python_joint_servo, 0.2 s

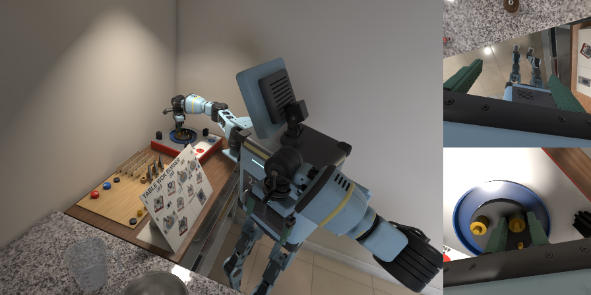R joints 109 120 -100 52 -92 85 -51, -36 -852 989, 0 -1 -100, -28 -96 1, 34. L joints 134 41 -84 112 125 -105 78, 326 166 1287, 0 0 -100, 0 -100 0, 110. Torso joints 506. Base. Camera 762 402 1825, -59 -60 -54, -76 65 10
right.servo_j([1.898, 2.093, -1.744, 0.902, -1.601, 1.482, -0.896])
right.gripper.move(0.034)
left.servo_j([2.332, 0.712, -1.463, 1.962, 2.182, -1.826, 1.355])
left.gripper.move(0.110)
torso.move(0.506)
base.move(0.000, 0.000, 0.000)

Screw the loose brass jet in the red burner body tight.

right.servo_j([1.877, 2.094, -1.748, 0.909, -1.585, 1.470, -1.379])
